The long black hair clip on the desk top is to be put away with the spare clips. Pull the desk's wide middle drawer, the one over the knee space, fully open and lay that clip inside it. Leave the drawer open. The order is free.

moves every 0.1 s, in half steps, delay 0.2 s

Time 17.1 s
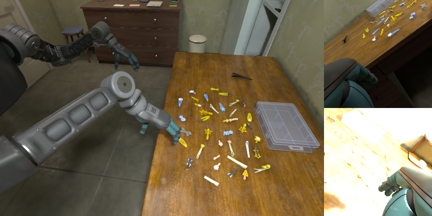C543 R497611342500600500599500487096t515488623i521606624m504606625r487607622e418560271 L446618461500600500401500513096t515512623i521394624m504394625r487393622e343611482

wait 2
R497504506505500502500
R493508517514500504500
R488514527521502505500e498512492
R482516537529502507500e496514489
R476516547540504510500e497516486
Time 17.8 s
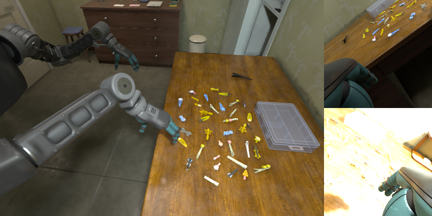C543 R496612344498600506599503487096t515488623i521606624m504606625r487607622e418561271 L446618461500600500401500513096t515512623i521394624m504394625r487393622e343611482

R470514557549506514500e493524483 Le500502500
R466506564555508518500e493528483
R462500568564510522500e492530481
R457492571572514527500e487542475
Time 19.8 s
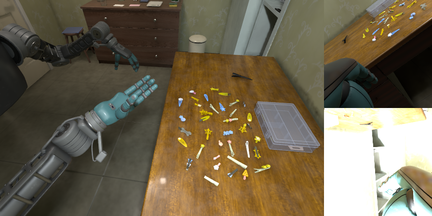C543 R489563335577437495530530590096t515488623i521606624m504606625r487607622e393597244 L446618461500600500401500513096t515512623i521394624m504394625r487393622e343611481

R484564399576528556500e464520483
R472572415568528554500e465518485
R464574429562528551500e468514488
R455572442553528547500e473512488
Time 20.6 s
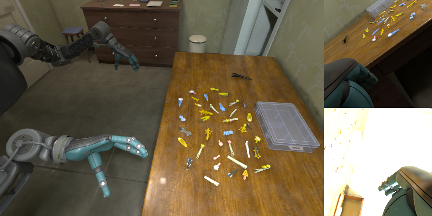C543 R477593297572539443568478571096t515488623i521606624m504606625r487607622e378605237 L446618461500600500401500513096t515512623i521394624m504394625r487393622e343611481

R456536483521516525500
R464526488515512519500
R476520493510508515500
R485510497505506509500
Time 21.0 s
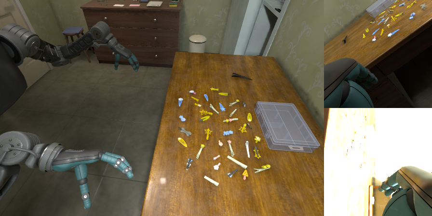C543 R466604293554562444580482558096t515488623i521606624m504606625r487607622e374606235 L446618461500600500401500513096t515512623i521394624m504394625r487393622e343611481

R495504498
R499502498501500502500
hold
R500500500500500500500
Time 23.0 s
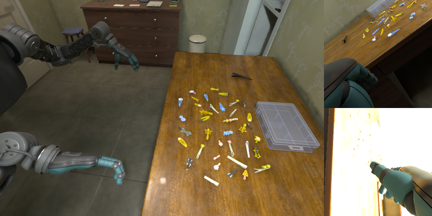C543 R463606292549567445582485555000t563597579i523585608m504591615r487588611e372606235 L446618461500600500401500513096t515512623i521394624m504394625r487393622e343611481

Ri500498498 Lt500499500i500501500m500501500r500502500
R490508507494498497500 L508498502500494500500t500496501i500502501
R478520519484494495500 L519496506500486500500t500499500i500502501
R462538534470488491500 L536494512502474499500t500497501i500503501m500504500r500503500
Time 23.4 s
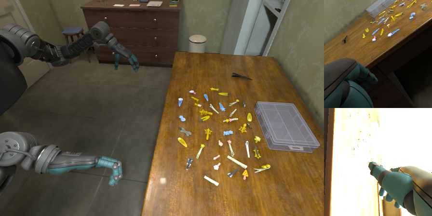C543 R463606292549567444582485555000t565595580i523581605m504585611r487579605e372606235 L446618461500600500401500513096t515511623i521395624m504394625r487394622e343611481

R447554549458484486500 L551492518502464499500t500496501i500504501m500502500
R436564558451482486500 L561488519502456499500t500495501i500504500m500505500r500505500
R432566560448482485500 L565488519499454498500t500494500m500505500r500505500
R432566560447484486500 L567488518501454497500i500498499m500505500r500505500e567456527
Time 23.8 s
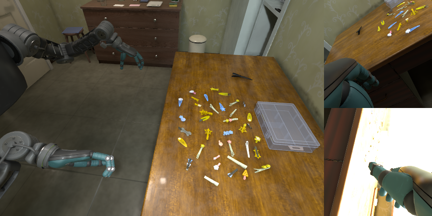C543 R454615300559548435576494565000t565595580i523581605m504585611r487579605e369609236 L455617464500600501400500491093t515507624i521402626m504397625r488397622e350609484

R434568559446488488500 L565488519502452499500t500496500i500498498m500505500r500505500e570444528
R434566559446490488500 L565486519502452499500t500495500i500503498m500505500r500505500e574438523
R434566559446490488500 L567486518501454497500t500494500i500494498m500507500r500505500e575426521
R440562553449492489500 L561488517501458497500i500490497r500505500e569438510
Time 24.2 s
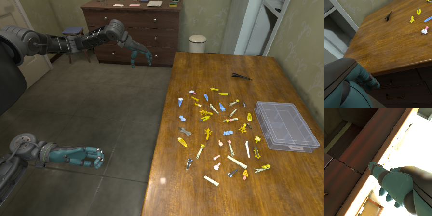C543 R440628313570514430569514571000t565595580i523581605m504585611r487579605e366618242 L469614468501600502410501457082t515502624i521406627m504403625r488404622e365599490

R445556546454494491500 L553490519501460497500t500495500m500505500r500505500e567482489
R448552542458496493500 L551492513501464497500t500495500m500505500r500505500e570522469
R443558547453498494500 L556492511502462499500t500495500m500505500r500505500
R437564552446498493500e493534563 L564488513502456499500t500496500m500505500r500505500
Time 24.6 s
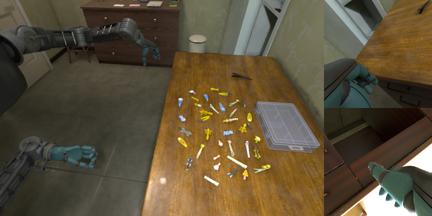C543 R428640324574484434567535566000t565595580i523581605m504585611r487579605e365626252 L481612473502600502428503431077t515495624i521396625m504410625r488410621e380588492

R435566556444500494500e486534567 L566486517502456499500t500496500m500505500r500505500
R435566556444502494500e460538569 L560486515501460497500t500496500m500505500r500505500
R433568557444502497500e435542569 L544492510503468496500t500496500m500505500r500505500
R430568556444502498500e434534570 L527496508504478498500t500496500
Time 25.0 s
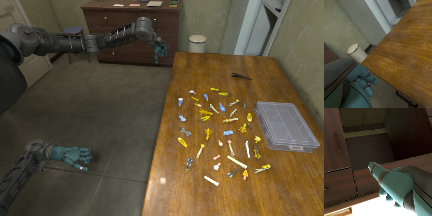C543 R414652336572456447569554548000t565595580i523581605m504585611r487579605e363634265 L494609476501600503453503412069t515490624i521396625m504416625r488416621e398594480

R429568554444504498500e435528574 L514498504t500491499i500509502r500496500
R432566555444506498500e426522577 L505498502500496500500t500499500i500508501r500501500
R436564553445506500500e427514579 Li500514500r500501500
R436560551447506504500e445506578 Li500510499
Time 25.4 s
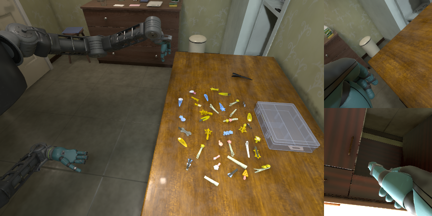C543 R399666349570436468571567520000t565595580i523581605m504585611r487579605e350641280 L500608478501600504466504406058t516483624i521400626m504420625r488418622e408594473

R450546538459504504500e459500563 Li500510499
R470530525474504503500e465498544 Lt500498500i500502500m500501500
R488516511488502502500 Lt501482497i500508500m500506499
Lt499500500i500506500m500501500
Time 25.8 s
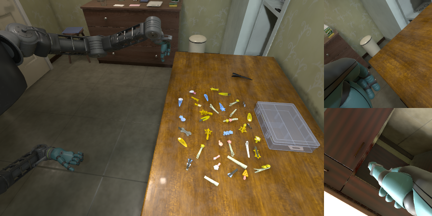C543 R387677360570430489570571494000t565595580i523581605m504585611r487579605e337643296 L499608478501600504467504406054t515486624i521414625m504420625r488420622e408594473

Lt499504500m500499500
R501500497500500500500 Lt499510501
hold
hold
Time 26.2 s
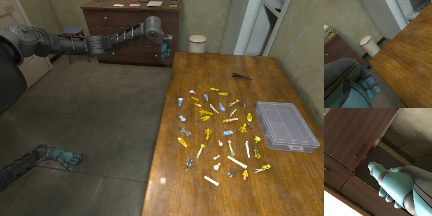C543 R387678360571430491570571491000t565595580i523581605m504585611r487579605e334643299 L500608478501600504466504406048t515483624i520420625m504422625r488420622e408594473

B502500500
R500500500 B509500500
B519500500
B530500500
B540500501
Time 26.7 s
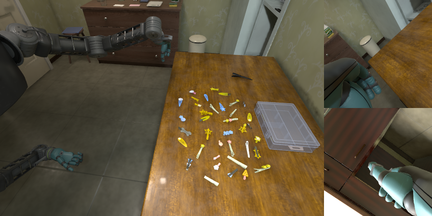C543 R387678360571430491570571491000t565595580i523581605m504585611r487579605e336643299 L500609478501600504466504406050t515486624i520420625m504421625r488420622e409594473

B548500501
B555501501
B560501501
B564500501
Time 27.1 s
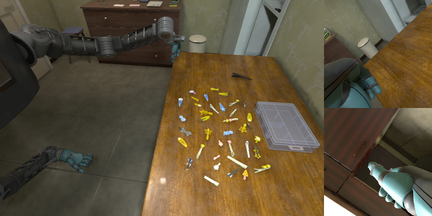C543 R403678358571430491570571491000t565595580i523581605m504585611r487579605e352643297 L516608476501600504467504406050t515486624i520420625m504421625r488420622e425594471

L504498498 B567500501
B569500501
B568500501
B566500500
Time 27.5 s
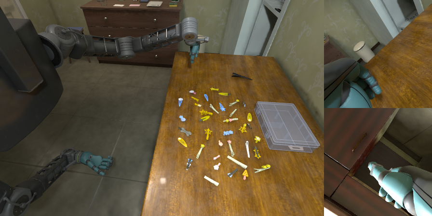C543 R431678355571430491570571491000t565595580i523581605m504585611r487579605e379643294 L543608473501600504467504406050t515486624i520420625m504421625r488420622e451594468

B562500500
B557500501
B551500501
B543500501
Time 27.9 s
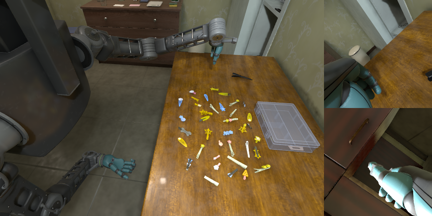C543 R460678352570430491570571491000t565595580i523581605m504585611r487579605e407643290 L572608469501600504467504406050t515486624i520420625m504421625r488420622e480594464

B534500500
B525500500
B515500500
hold
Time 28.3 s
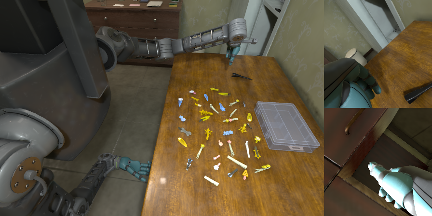C543 R479678349570429491570571491000t565595580i523581605m504585611r487579605e427643288 L591608467501600504467504406050t515486624i520420625m504421625r488420622e499594462

hold
hold
hold
hold
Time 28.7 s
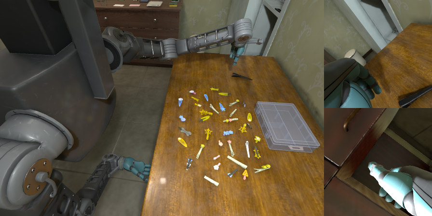C543 R482678349570430491570571491000t565595580i523581605m504585611r487579605e430643287 L594608467501600504467504406050t515486624i520420625m504421625r488420622e502594462

hold
hold
hold
L509512504t500499500i501502500m500501500r500501500
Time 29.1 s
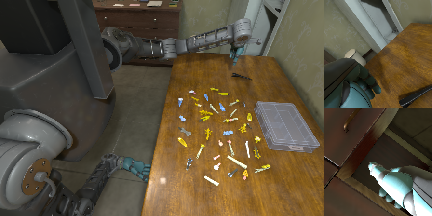C543 R482678349570430491570571491000t565595580i523581605m504585611r487579605e430643287 L594608467501600504467504406050t515486624i520420625m504421625r488420622e502594462

L524526510t500497500i501504500m500503500r500504500
L538544516500502500500t501495500i500502500m500501500
L547558520t500495500i500504500m500504500r500504500
L552566524500504500500t500497500i500501500m500501500r500503500
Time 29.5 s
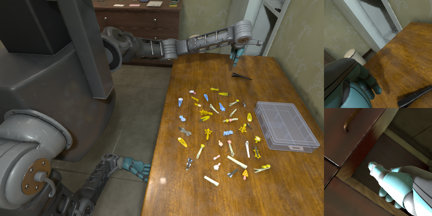C543 R482678349571430491570571491000t565595580i523581605m504585611r487579605e430643287 L596611468501600504467504406048t515485624i521422625m504422625r488421622e503594460

L552566524t500493499i500504500m500503500r500504500
L539564517502502499500t500497500i500504500m500504500
L523560508t500497500i500502500m500501500r500503500
L507550505i500503500m500503500
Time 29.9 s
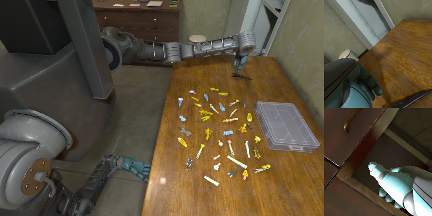C543 R482678349571430491570571491000t565595580i523581605m504585611r487579605e430643287 L607624473501600503465503406040t515480624i521425625m504425625r488426622e508595454

L501538502t500497500m500501500
L500530500t500500501m500502500
L500524500t500496499i500502500
L500516500t500502500i500500501
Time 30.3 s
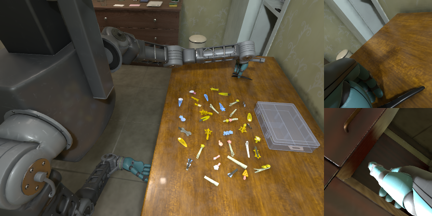C543 R482678349571430491570571491000t565595580i523581605m504585611r487579605e430643287 L610635474501600504465504406033t515477624i521429625m504428625r488429622e510597451

hold
hold
hold
L496504497i500500499
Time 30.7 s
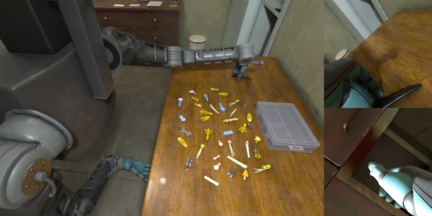C543 R482678349570430491570571491000t565595580i523581605m504585611r487579605e430643287 L611637474502600504465504406033t514477624i521429626m504429625r488429622e509598451

L496500497t501496500i500507499m500505500r500505500
L498498496
Li500505500r500505500
Lt500497500i500504500m500505500r500505500
Lt500497500i500504500m500505500r500505500
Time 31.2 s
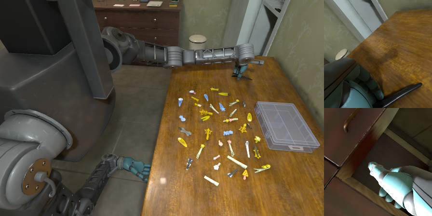C543 R482678349571430491570571491000t565595580i523581605m504585611r487579605e430643287 L610637474501600504465504406027t515475624i521434625m504432625r488432622e509598451

Li500504500r500505500
Lt500497500i500504500m500505500r500505500
Lt500496500i500504500m500505500r500505500
Li500505500m500505500r500505500
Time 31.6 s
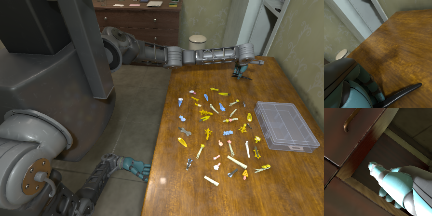C543 R482678349571430491570571491000t565595580i523581605m504585611r487579605e430643287 L610637474501600504465504406019t515472624i521439625m504438625r488438622e509598451

Lt500496500i500505500m500505500r500505500
Lt500496500i500505500m500505500r500505500
Lt500501500i500501500m500505500r500505500
Lt500496499i500502499m500500499
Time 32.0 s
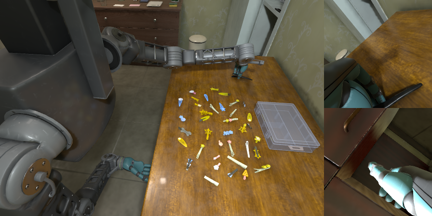C543 R482678349571430491570571491000t565595580i523581605m504585611r487579605e430643287 L610637474501600504465504406010t515468624i521443626m504443625r488444622e509598451

Lt501489497i499504498m500501499
Lt501483495i499507497m500501498
Lt501485495i499508497m500503498
Lt500486496i500510497m500504498r500503498
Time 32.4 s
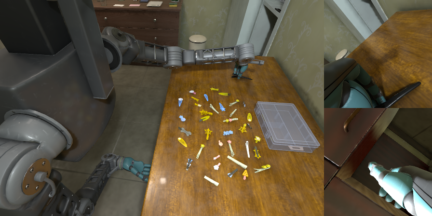C543 R482678349571430491570571491000t565595580i523581605m504585611r487579605e430643287 L610637474501600504465504406009t516468624i521444625m504444625r488448622e509598451

hold
hold
hold
L498484501500502500500
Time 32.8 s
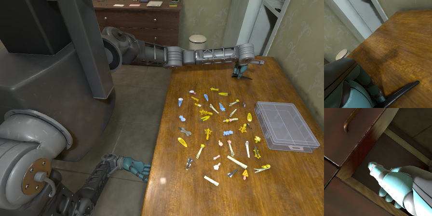C543 R482678349571430491570571491000t565595580i523581605m504585611r487579605e430643287 L610637474501600504465504406007t516467624i521444626m504445625r487449621e509598451

L496468502500506500500
L490452503500516500500r500501500
L483444502500526500500e471486543
L479440500498532501500
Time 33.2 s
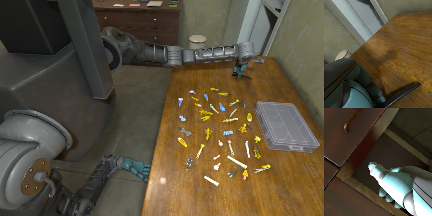C543 R482678349571430491570571491000t565595580i523581605m504585611r487579605e430643287 L610633474501600504463504407007t516467624i522445626m504445625r487449621e509598452

L479442495499536503500
L482452483499538503500
L485464467498538501500
L487480450498538501500
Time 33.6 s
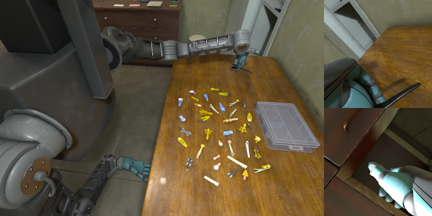C543 R482678349571430491570571491000t565595580i523581605m504585611r487579605e430643287 L606621474502600504443504418007t516467624i522445626m504445625r487449622e502595461

L489492438500538500500
L492498431500538500500
L493500429498536501500
L495502428498536501500
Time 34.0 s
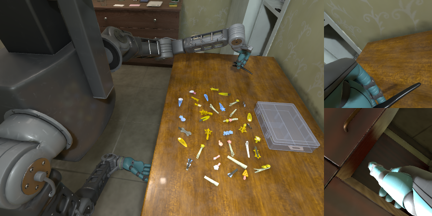C543 R482678349571430491570571491000t565595580i523581605m504585611r487579605e430643287 L603616464502600503422504437007t516467624i522445626m504445625r487449622e497594466

L494502426498538501500e495502503
L494502426500538500500
L493502429501538502500t499486495m500503499
L492502427499538503500
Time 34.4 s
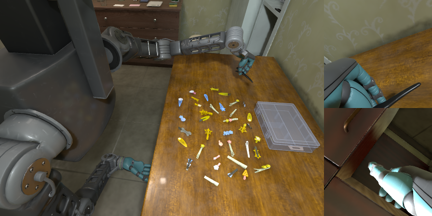C543 R482678349571430491570571491000t565595580i523581605m504585611r487579605e430643287 L601616448503600503408503461007t516467624i522445626m504445625r487449622e495596466

L494500426498538501500
L494500426498538501500
L493502429498538501500
L493502429500536500500
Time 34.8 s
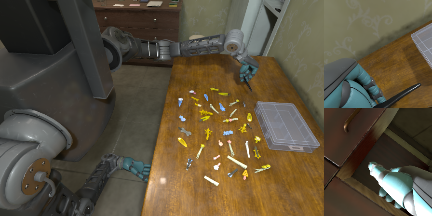C543 R482678349571430491570571491000t565595580i523581605m504585611r487579605e430643287 L600616432502600502401503489007t515467624i522445626m504445625r487449622e496597465

L494500426500536500500
L494500426498538501500
L495502428498538501500
L495502428501538502500
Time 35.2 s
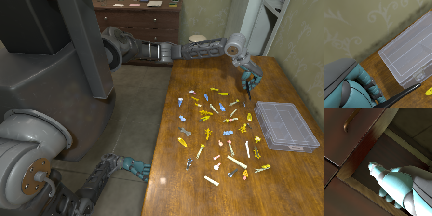C543 R482678349571430491570571491000t565595580i523581605m504585611r487579605e430643287 L598617417502600502401502517007t515467624i522445626m504445625r487449622e499599462

L494500426500538500500
L492502427498538501500
L492502427498536501500
L493502429501536502500i499510496r501502499
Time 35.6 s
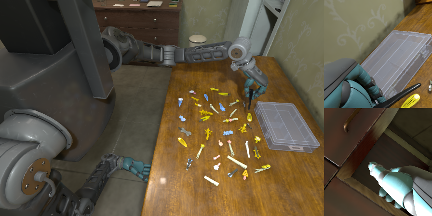C543 R482678349571430491570571491000t565595580i523581605m504585611r487579605e430643287 L597617401502600501410501544007t515467624i522445626m504445625r487449622e503600456

L495500428500538500500
L494500426500538500500
L494502426500538500500
L492502427501538502500
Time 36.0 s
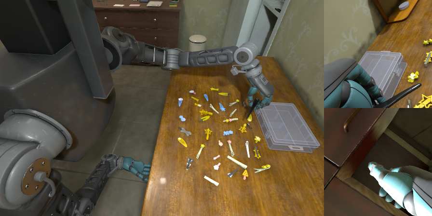C543 R482678349571430491570571491000t565595580i523581605m504585611r487579605e430643287 L595618385502600501426501567007t515467624i522445626m504445625r488449622e509601449

L492500427499536503500
L494500426498536501500
L493502429500538500500
L492502427500538500500
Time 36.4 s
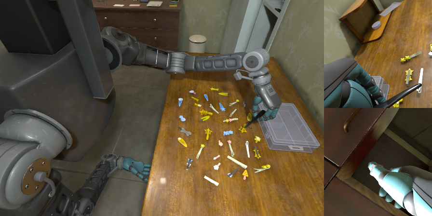C543 R482678349571430491570571491000t565595580i523581605m504585611r487579605e430643287 L594618369501600500447500585007t515467624i521445626m504445625r488449622e515601439

L494502426500538500500
L493502429500536500500
L493500433500534500500
L495500448501526502500
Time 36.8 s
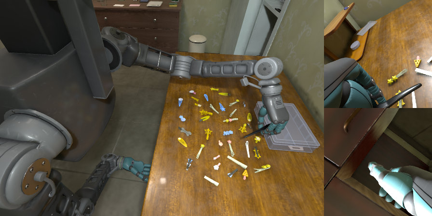C543 R482678349571430491570571491000t565595580i523581605m504585611r487579605e430643287 L592618353501600500474500596007t515467624i521445626m504445625r488449622e521599427

L497502465501518502500
L498500483500510500500
hold
hold
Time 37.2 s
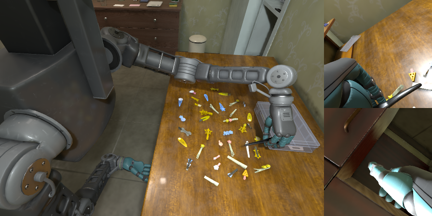C543 R482678349571430491570571491000t565595580i523581605m504585611r487579605e430643287 L591618342500600500494500600007t515467624i521445626m504445625r488449622e525596417

hold
Lr500501500 B499500501
B494500507
B485500519
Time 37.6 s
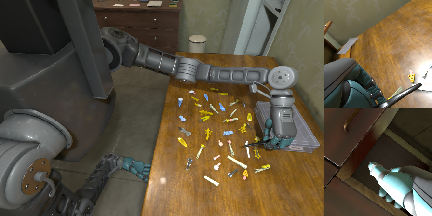C543 R482678349571430491570571491000t565595580i523581605m504585611r487579605e430643287 L591618341500600500495500600007t515467624i521445626m504445625r488449622e525596416

L496502502 B474500533
B464501545
Lt501486496r500503499 B455502556
B448504565
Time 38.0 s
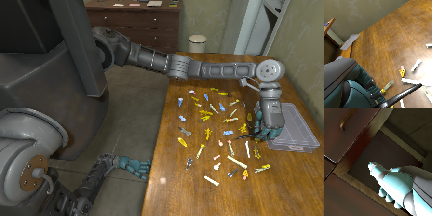C543 R475678353571429496570571496000t565595580i523581605m504585611r487579605e428643288 L584618353500600500488500599007t515467624i521445626m504445625r487448622e515596421

B442508571
B440512575
B440515576
B443518574
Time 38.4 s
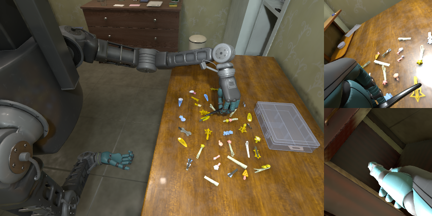C543 R449678365570430510570571510000t565595580i523581605m504585611r487579605e417643291 L556618387500600500469500595007t515467624i521445626m504445625r487449622e478596439

B447520570
B454520563
B462519554
B471516543
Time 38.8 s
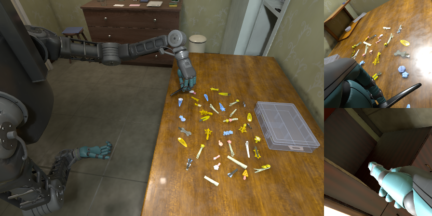C543 R419678378566430525566571525000t565595580i523581605m504585611r487579605e404643299 L519618422500600500449500586007t515467624i521445626m504445625r487449622e431596456

B480512531
B489508518
hold
hold
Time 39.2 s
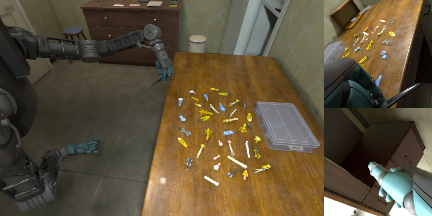C543 R402678384563430533562571533000t565595580i523581605m504585611r487579605e396643304 L496619440500600500439500579007t515467624i521445626m504445625r487449622e401596464

hold
hold
hold
hold
